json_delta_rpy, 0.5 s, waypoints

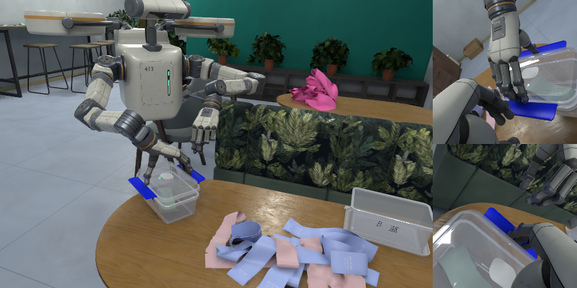R 514 -90 109, 6 5 -100, -22 97 3, 96, tips 15 -22 118, 22 113 120, 4 113 122, -12 112 119, -28 104 102. L 457 40 159, 13 -11 -99, -76 62 -17, 23, tips 15 -28 125, 23 -66 125, 6 -66 125, -10 -40 66, -21 -39 60. Camera 1313 -322 566, -83 41 -39, 43 90 4

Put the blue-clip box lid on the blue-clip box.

{"right": {"position": {"x": 1.1, "y": 0.5, "z": -20.5}, "rotation": {"roll": -0.5, "pitch": 1.0, "yaw": 0.0}, "thumb": {"thumb_x": -3.0, "thumb_y": 11.7, "thumb_z": 2.9}, "index": {"index_x": 0.0, "index_y": -8.8, "index_z": 3.1}, "middle": {"middle_x": 0.0, "middle_y": -10.1, "middle_z": 1.8}, "ring": {"ring_x": 0.7, "ring_y": -7.8, "ring_z": 2.3}, "little": {"little_x": 0.0, "little_y": -0.1, "little_z": 0.1}}, "left": {"position": {"x": 0.0, "y": 0.1, "z": -0.1}, "thumb": {"thumb_x": 0.2, "thumb_y": 0.4, "thumb_z": -0.1}, "index": {"index_x": 0.1, "index_y": -0.3, "index_z": 0.3}, "middle": {"middle_x": 0.0, "middle_y": 0.5, "middle_z": 0.1}, "ring": {"ring_x": 0.0, "ring_y": 0.0, "ring_z": 0.1}, "little": {"little_x": 0.3, "little_y": 0.0, "little_z": 0.1}}}
